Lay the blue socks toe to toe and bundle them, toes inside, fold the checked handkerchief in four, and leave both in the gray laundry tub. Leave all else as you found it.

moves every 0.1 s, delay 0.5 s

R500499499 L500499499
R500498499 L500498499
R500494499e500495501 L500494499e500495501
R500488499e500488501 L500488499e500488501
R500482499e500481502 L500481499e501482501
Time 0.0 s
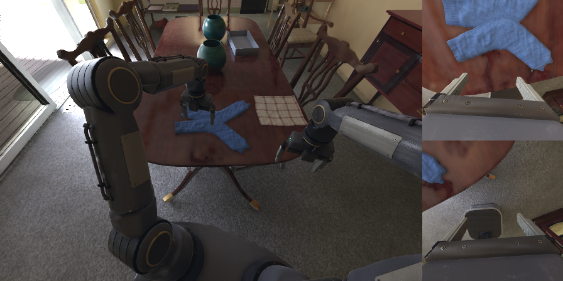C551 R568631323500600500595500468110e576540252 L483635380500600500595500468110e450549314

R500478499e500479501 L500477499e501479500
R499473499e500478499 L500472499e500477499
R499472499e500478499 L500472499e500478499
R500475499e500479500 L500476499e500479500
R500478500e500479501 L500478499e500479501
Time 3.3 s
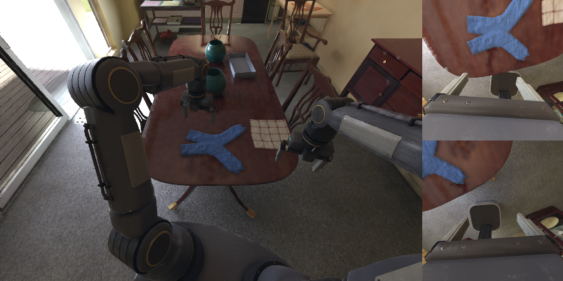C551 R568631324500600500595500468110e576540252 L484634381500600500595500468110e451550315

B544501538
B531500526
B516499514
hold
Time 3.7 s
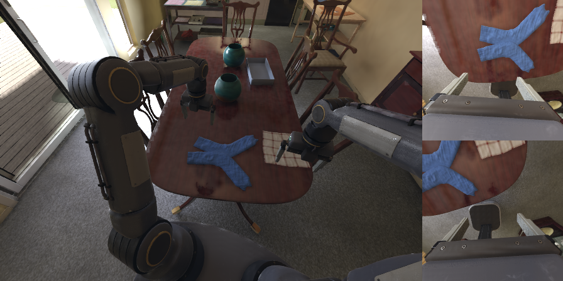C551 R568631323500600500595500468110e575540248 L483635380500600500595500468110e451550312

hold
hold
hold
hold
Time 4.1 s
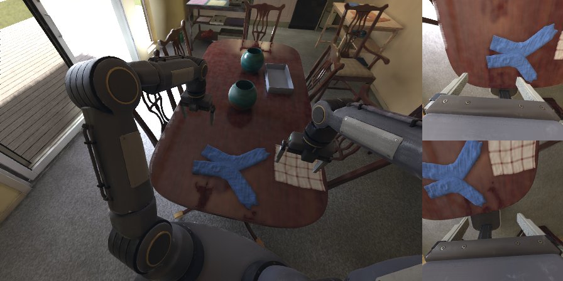C551 R568631322500600500595500468110e576540249 L483635379500600500595500468110e450549312

hold
hold
R497505499500497500460 L499505497500504500460
R493513499500493500460 L499512495500510500460
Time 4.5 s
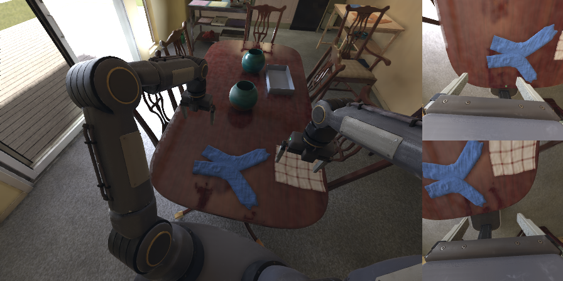C551 R568631323500600500595500468110e576540252 L483635380500600500595500468110e450549314

R488524499500487500460 L498523492500518500460
R483533498501482500460 L497531489501526500460
R477544498501476499460 L496542486501534499460
R473551499501472499464 L496548484501539499465
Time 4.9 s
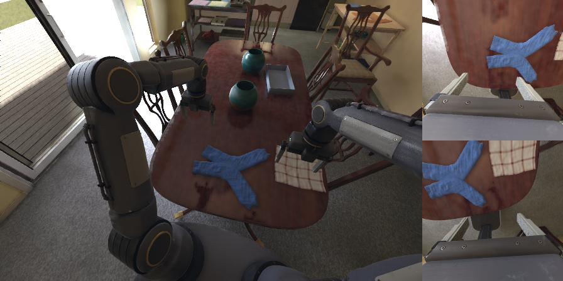C551 R568631323500600500595500468110e576540252 L483635380500600500595500468110e450549314

R471557499501469499500 L495554482501543500500
R469560499501468500500 L495557481502546500500
R469561498501467500500 L495558480502547500500
R468561498501467499500 L495557480501547500500
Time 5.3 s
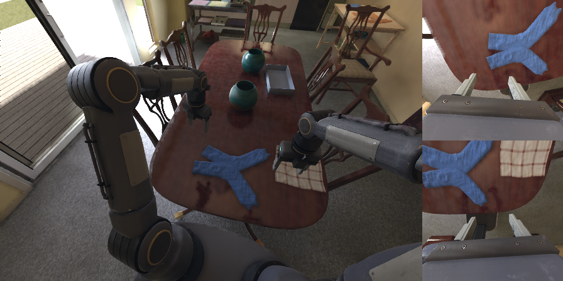C551 R562642323500600500599500488067e576541257 L482646377500600500581500442070e449551315

R470558498501468499500 L496554481501545501500
R472553499501470499500 L496550483502541500500
R476547499500474499500 L496545484502537500500
R480540499500478499500 L496538487501531500500
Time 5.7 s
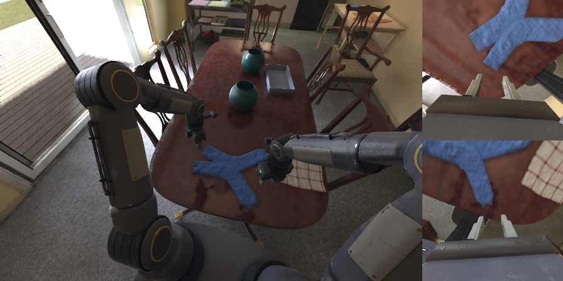C551 R550666323501600501595499532038e572547273 L480668370501600502532501405039e446556321

R486528499501485500500 L498526490501522501500
R491517499501490500500 L499516493501514501500
R496508499 L500507496501507500500
hold
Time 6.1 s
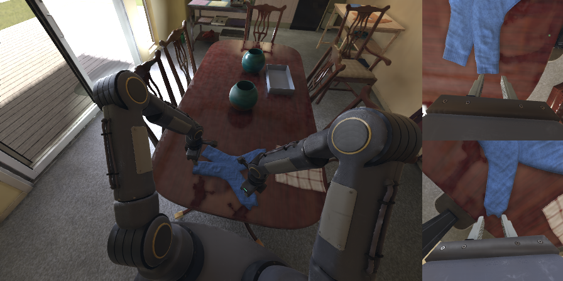C551 R538690322502600502572497570038e562560293 L479691362502600502471503404038e445565330

hold
hold
hold
hold
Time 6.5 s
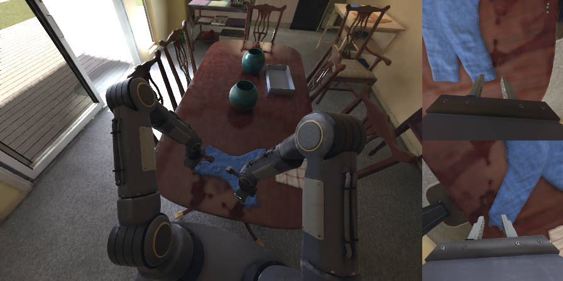C551 R533701322502600503556497583038e554569302 L478701359502600503445504417038e447573336

R500499498
R501498498 L501498499
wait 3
R500504499 L500504499
R500510499 L500509499
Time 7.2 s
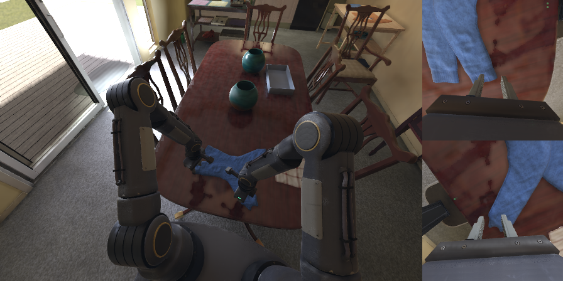C551 R533701322502600503556496583038e553569302 L478701359502600503444504417038e447573336

R500516500 L500516500
R500520500 L500520501
R501523500 L500523501
R501523500 L500522501
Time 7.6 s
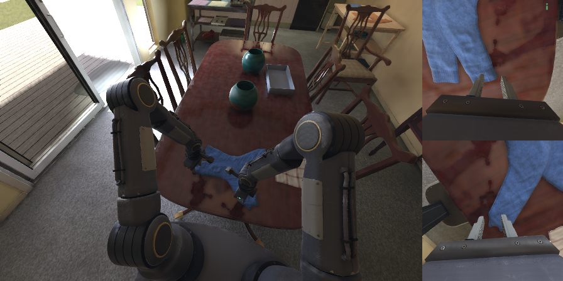C551 R533701322502600503556496583038e553569302 L478701359502600503444504417038e447573336

R500518500 L500518500500501500500
R500513499 L500512500
R500506499 L500506500
hold
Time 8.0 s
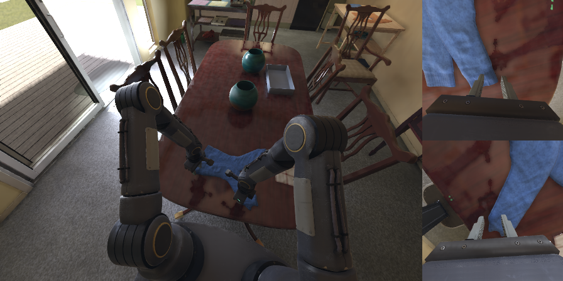C551 R533708322502600503556497583038e550574305 L478708360502600503444504417038e449577339

hold
hold
hold
R500502499 L501502499
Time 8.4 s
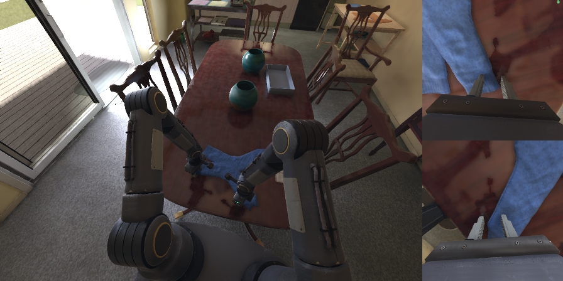C551 R533715323502600503556497583038e546580308 L478715360502600503444504417038e451584342

R500504499 L501504499
hold
hold
R500503499500500500492 L500503499500500501493
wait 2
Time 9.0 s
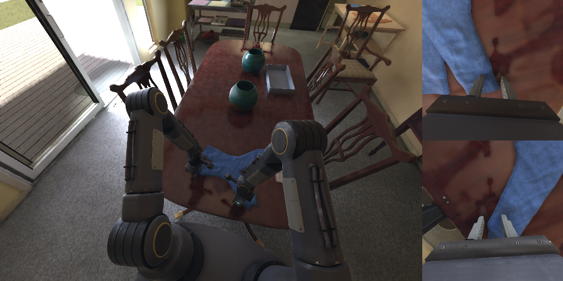C551 R533716323502600503556496583038e546581309 L478716360502600503444504417038e452584343

hold
R500503498499500501493 L499503497499500500493
R501503499 L500502498
R501503499499500500493 L501502499499500501492
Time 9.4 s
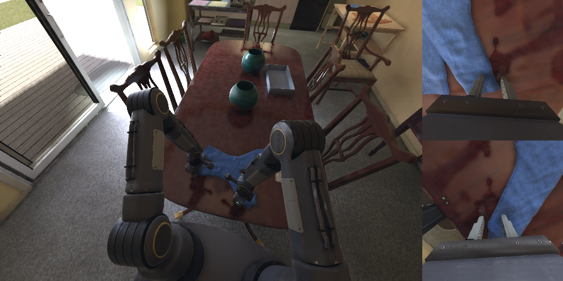C551 R533716323502600503556496583038e545581309 L478716361502600503444504417038e453585343

R503503501 L502502501
R503503502499500500493 L503502502499500500493
R505503504 L504502504
R505503504500500501495 L504502504500500500495
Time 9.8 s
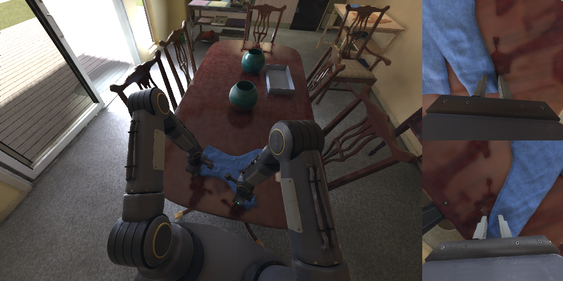C551 R533716323502600504556496583023e545581309 L478716361503600504444505417024e453584343

R505502504 L504502504
R503502503 L503502503
R502503502 L502502502
hold
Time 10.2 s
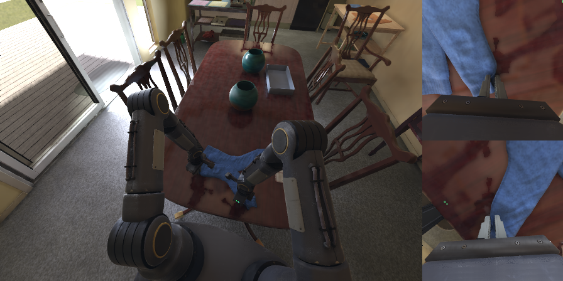C551 R534716324503600503556496583009e547581309 L479716362502600503444504417009e452585343

L501502500500500500490
R501502500
R502500500 L501499500
R503495501499500500500 L502495501499500500500
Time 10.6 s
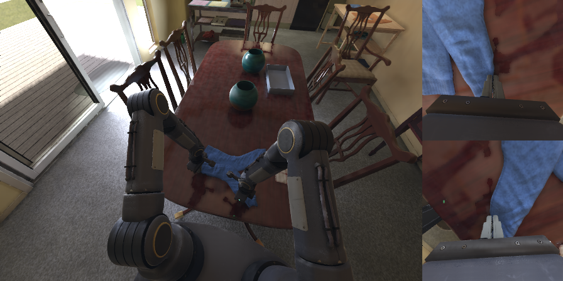C551 R535716326502600503556496583002e550582310 L480716364502600503444504417003e452586344

R504486503 L503486502499500501500
R504478505499500501500 L504477504498500502500
R504477504498500502500 L504475504
R503481502 L503481503
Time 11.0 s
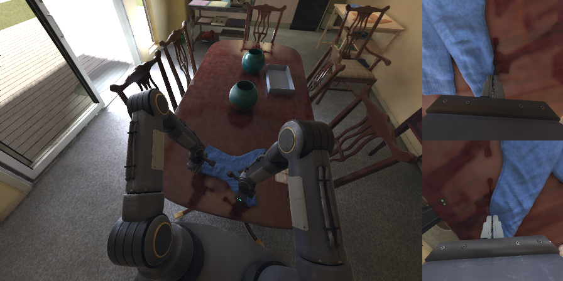C551 R535716326502600503556496583002e551582310 L480716364502600503444504417003e452586344

R501489501 L502489501499500500500
hold
R500500499
hold
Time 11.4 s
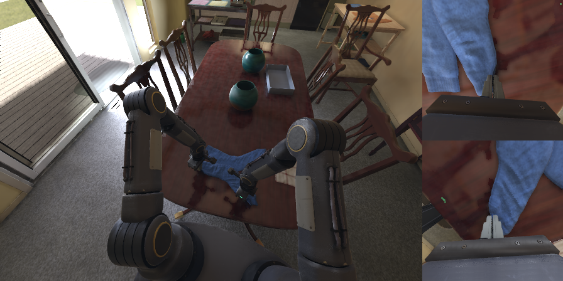C551 R536711327501600502556498583002e556579307 L481711365501600502444502417003e450583342

hold
hold
L500500499
hold
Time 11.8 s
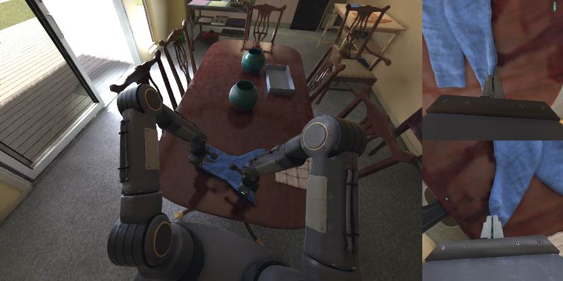C551 R537706329500600500556500583002e561576306 L482706366501600500444500417003e448581341

L500500499
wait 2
R503487503 L504487504
R506471507 L508472511
R510453513 L514453519
R513444517 L516443522
R515445521 L515444520
R517453524500499500500 L512453514500499501500
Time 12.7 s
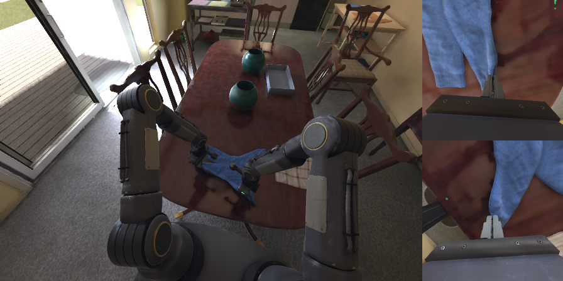C551 R537706328500600500556500583002e561576306 L482706366501600500444500417003e448581341

R522470523499492500500 L508470499500492501500
R528482524500484500500 L506481485500483500500
R531491525500477500500 L508490474500476500500
R531494527500473500500 L510494469500473500500
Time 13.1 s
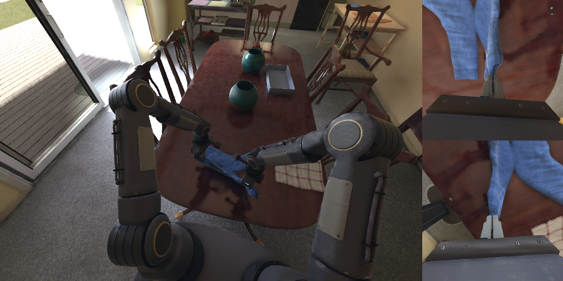C551 R540690333500600500556500583002e570567298 L486690373500600500444500417003e446574337

R528497526500473500500 L512497470500474500500
R523499524501476500500 L511498474500477500500
R514503517501485500500 L508503484499485500500
R506508509 L503509495
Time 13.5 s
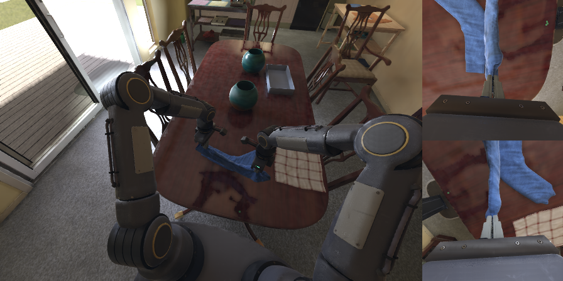C551 R549675343500600500547500588002e578565292 L490676374500600500453500412003e447567331

R501515505 L500515503
R500519505 L499519506
R500522511 L501522512501500500500
R501522519 L502522519
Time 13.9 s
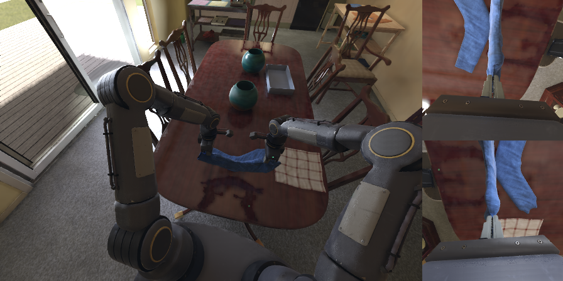C551 R560674354500600500513500599002e586571294 L494674363500600500487500401003e451560326

R502524527 L502524527
R503525531 L502525532
R502524531 L502524532
R502524530 L503524531
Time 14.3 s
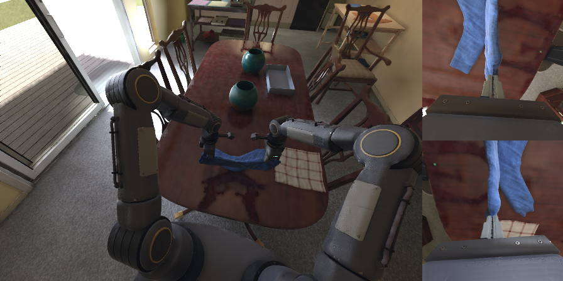C551 R562680358500600500508500600002e586576298 L495680363500600499492499400003e454563329

R502523529 L502523529
R502523529501500499500 L502522528
R502521529503500499500 L502521528
R502519527506500499500 L502519527
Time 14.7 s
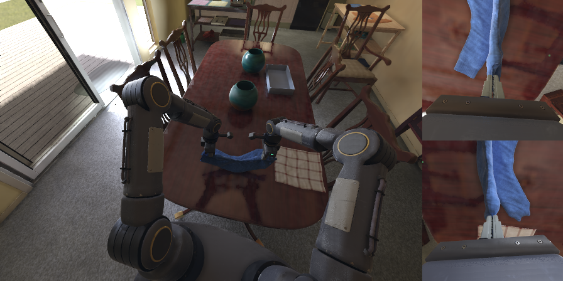C551 R563689368500600500508500600002e583588305 L496690373500600500492500400003e457573337

R502517524509500499500 L502518524
R502516518510500499500 L502516519
R501515511508499499500 L501515511
R501514503504500500528 L501513503501500500528
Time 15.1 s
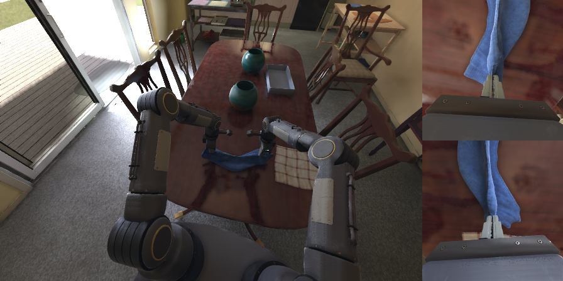C551 R564700381500600500508500600002e577604312 L497700386500600500492500400003e459586343

R500511499502500500500 L500510499
R501506499 L500506499
R500501499
hold
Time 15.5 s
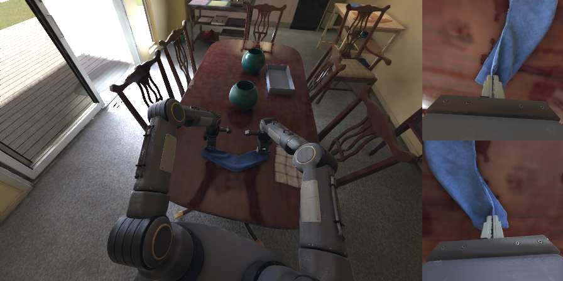C551 R564707391501599510508490599002e573614314 L498708396500600500492500400003e462598347

hold
hold
R500499499
R500498501 L500498501
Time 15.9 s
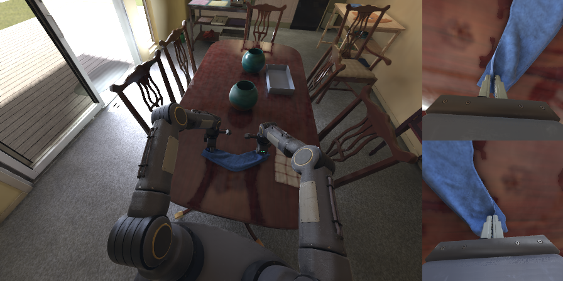C551 R564712392501599514508486599002e573617315 L498712397500600500492500400017e463602348

R501496504 L501496505
R501494507 L501494508
R500490506 L501491506
R500484504 L500485504
R500472501 L500474502
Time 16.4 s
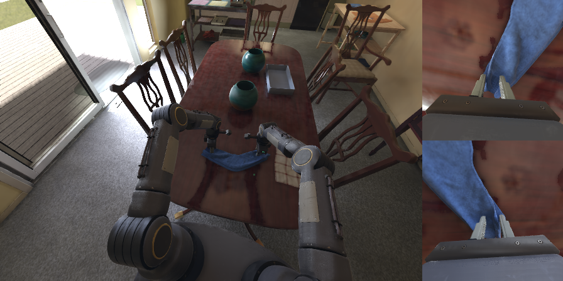C551 R564712392501599514508486599030e573617315 L498712397500600501492501400031e463602348

R500464499500500500528 L500467500500499500520
R500468498500501501500 L499465499500498500500e492482496
R502479498501504502500 L493469497499495500500e489482495
R507494498502515505500 L478475495499485500500
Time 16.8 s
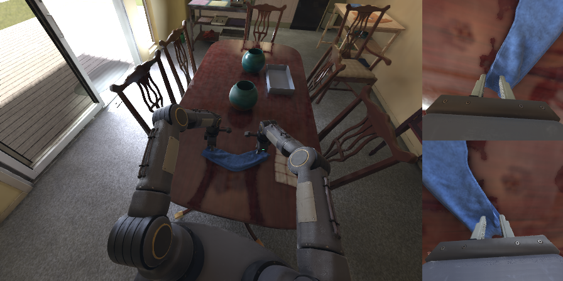C551 R565710395501599514508486599030e571619315 L498710400500600500492500400031e463603348

R513501497503526509500e519501495 L461478493500472500500
R519507495502537513500 L445481490500460500500
R523508494502545517500 L433482488500452500500
R522509494501546518500 L432484487500450500500
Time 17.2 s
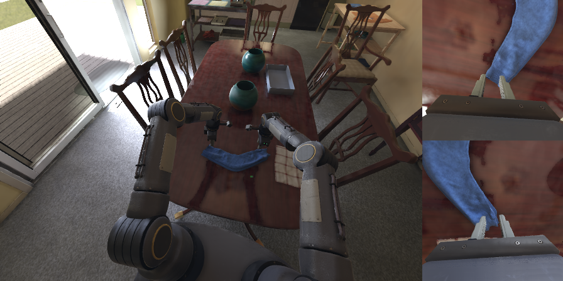C551 R565698396501599514508486599030e572611315 L498699401500600501493501400031e461596346

R521508495500543518500 L435487488500453500500
R517506496500535515500 L449490491500462500500
R512504497499525511500 L463493493500473500500
R506502498499512506500 L483496496500487500500
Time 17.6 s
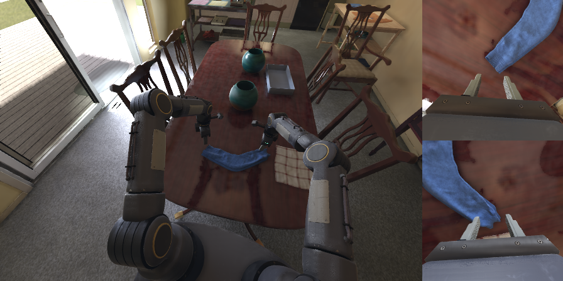C551 R570698395495598518542486590058e579609312 L484690398500600500529500404051e452584342

R502501499500504502500 L494499498
hold
R500499498
L500499499500500500500
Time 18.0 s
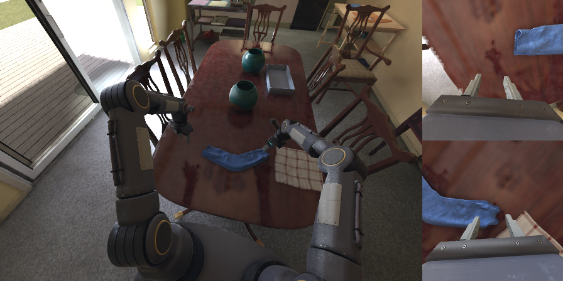C551 R578701393484596525587502550058e589610308 L458684394500600501581500442051e441574336

hold
R500500499
R499505499
R498512499
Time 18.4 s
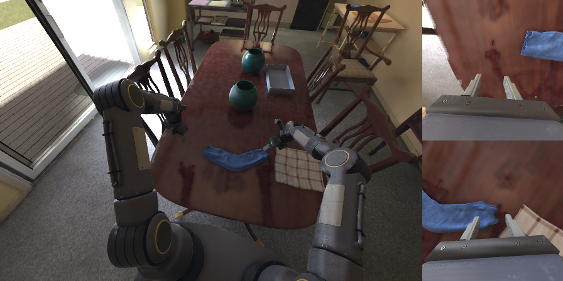C551 R579702393482595526592507539058e590611308 L453684393500600500587500451051e439573335

R497521500
R497526500
R497525500
R498519499
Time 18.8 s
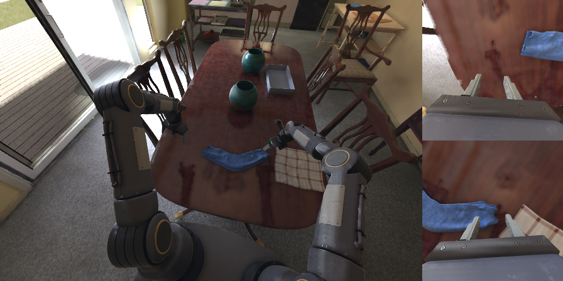C551 R579702393482595526592507540058e591610308 L453684393500600500587500452051e439573335

R499510499
hold
hold
R500502499500500500489
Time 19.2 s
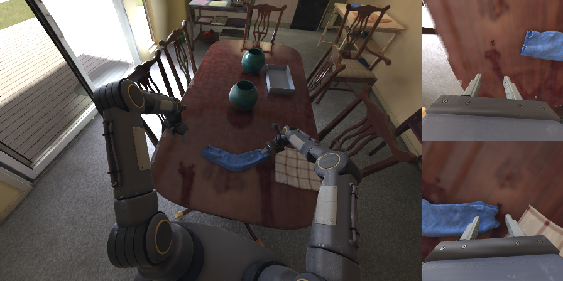C551 R578712393482595526591507540058e589617309 L453684393500600500587500452051e439573335

L501499499
hold
hold
R499502498500499500490
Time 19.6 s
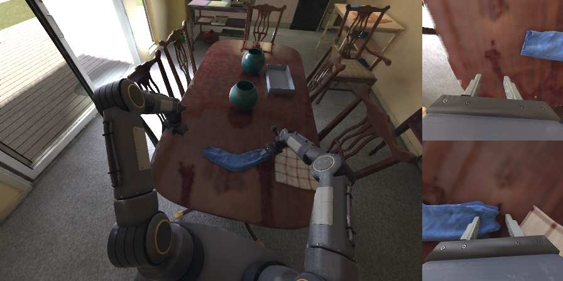C551 R578715394482595526592507540058e588621310 L453684393500600500587500451051e439573335

R498502497
R497502497500500500490
R494502495
R492502494500500500490
R489502494500500500490
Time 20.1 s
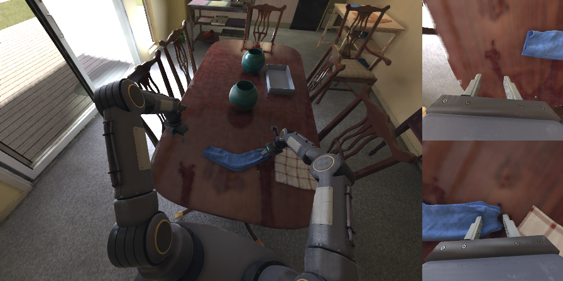C551 R578715394482595526592507540047e588621310 L454684393500600500587500451051e440573335

R490502494500500499491
R489502494499500500492
R492503495499500500495
R494503496
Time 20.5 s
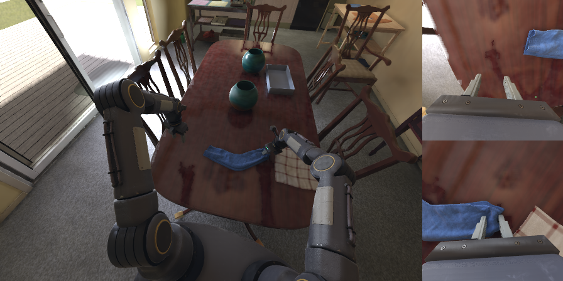C551 R577715393481595526591507540027e588620310 L454684393500600500587500451051e440573335

hold
hold
R498502497
R498500497499500498500
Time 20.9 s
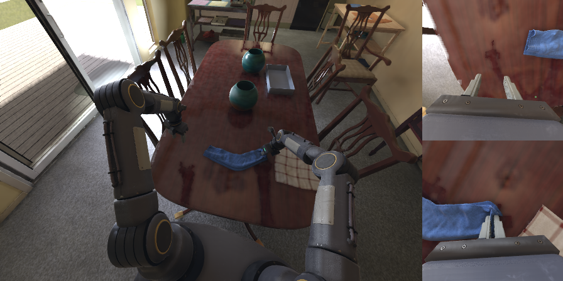C551 R573715392482595526592507540007e588617310 L454684393500600500587500451051e440573335

R497496497496500496500
R494486496492500492500
R492476495488500489500
R492473496488500487500
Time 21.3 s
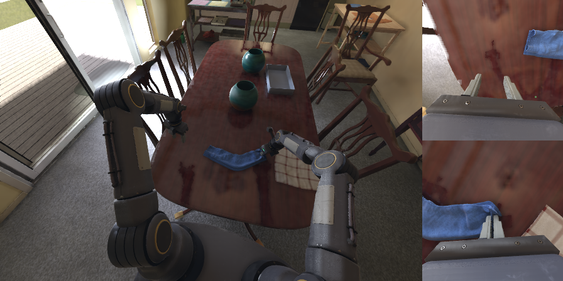C551 R572715391482595526592507540004e587617310 L454684393500600500587500451051e440573335

R494479496490501489500
R497488497
R500495498498500498500
hold
